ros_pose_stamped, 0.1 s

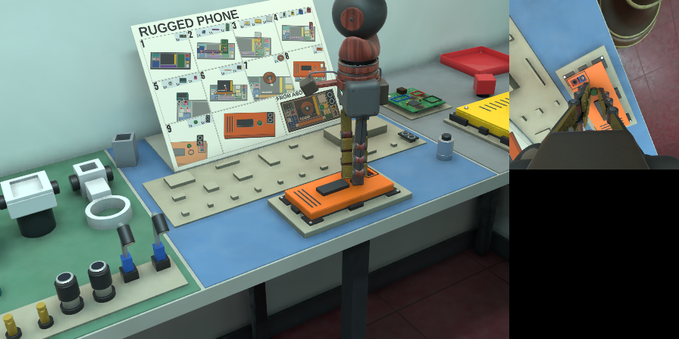R 384 324 47, 0 -1 -100, -95 30 0, 19. Camera -375 778 545, 83 -29 -48, -36 -93 -6
pose: {position: {x: 0.3843, y: 0.3237, z: 0.0471}, orientation: {x: 0.593, y: -0.806, z: 0.005, w: 0.003}}
gripper: {position: 0.0185}

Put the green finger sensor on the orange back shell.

pose: {position: {x: 0.3847, y: 0.3240, z: 0.0542}, orientation: {x: 0.593, y: -0.806, z: 0.004, w: -0.001}}
gripper: {position: 0.0090}
